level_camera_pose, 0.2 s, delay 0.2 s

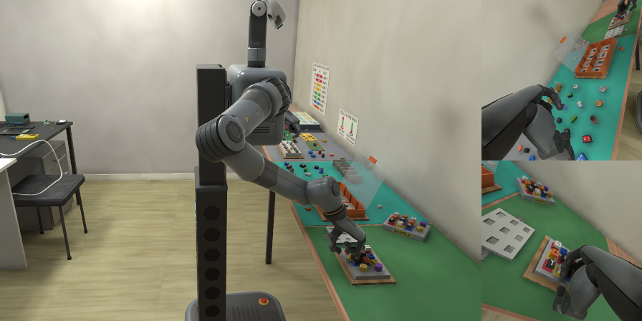R 319 607 893, -13 99 -2, 98 13 -12, 6, tips 17 28 108, 25 58 104, 6 44 75, -13 40 66. L 250 474 1683, 1 100 0, -87 1 49, 27, tips 17 -17 107, 27 -76 109, 6 -44 75, -13 -40 67. Base. Camera 644, 1 34 94, 100 -2 0
R580652473487599498598513488006t500500500i500500500m500500500r500500500 L563618671501600500413501549027t500500500i500500500m500500500r500500500 B500500500

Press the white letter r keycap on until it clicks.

R578650472489599498599510488012i501513510r500500499 L563618670501600500413501549027
